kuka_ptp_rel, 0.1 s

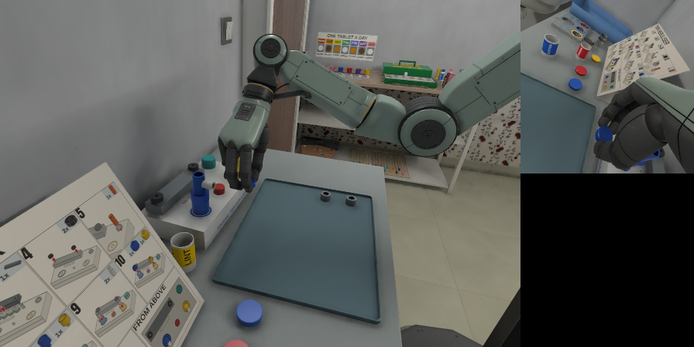R joints 11 33 81 37 -105 -68, 668 7 957, -2 -1 -100, 35 94 -2, 21, tips 20 37 148, 31 77 149, 8 77 150, -13 52 68. Torso joints 691. Base. Camera 581 572 1291, 10 -87 -49, -99 -13 4

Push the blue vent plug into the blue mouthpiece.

PTP_REL {A1 -0.47, A2 3.44, A3 -4.89, A4 -0.96, A5 1.18, A6 -0.41}
GRIP(6.1)
